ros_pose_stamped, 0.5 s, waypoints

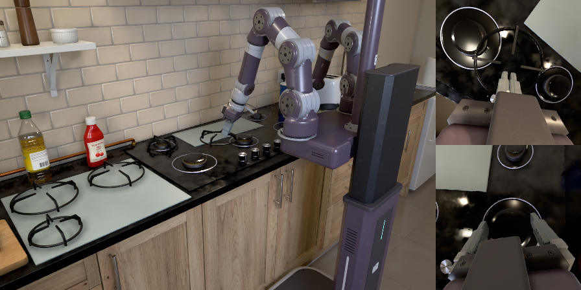R 453 -303 994, 56 11 -82, 20 -98 0, 93. L 422 187 1023, 34 15 -93, 39 -92 0, 6. Base. Camera -581 1111 1523, 70 -61 -38, -66 -75 -2
right_pose: {position: {x: 0.4532, y: -0.3035, z: 0.9937}, orientation: {x: -0.949, y: -0.094, z: -0.299, w: 0.031}}
right_gripper: {position: 0.0926}
left_pose: {position: {x: 0.4225, y: 0.1872, z: 1.0229}, orientation: {x: -0.962, y: -0.197, z: -0.185, w: 0.040}}
left_gripper: {position: 0.0057}
base: {forward: 0.0000, left: 0.0000, turn_left: 0.000}

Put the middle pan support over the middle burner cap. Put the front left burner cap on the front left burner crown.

right_pose: {position: {x: 0.4529, y: -0.3041, z: 0.9939}, orientation: {x: -0.949, y: -0.094, z: -0.299, w: 0.031}}
right_gripper: {position: 0.0828}
left_pose: {position: {x: 0.4469, y: 0.0119, z: 1.0141}, orientation: {x: -0.982, y: 0.005, z: -0.190, w: -0.003}}
left_gripper: {position: 0.0002}
base: {forward: -0.0001, left: 0.0000, turn_left: 0.000}
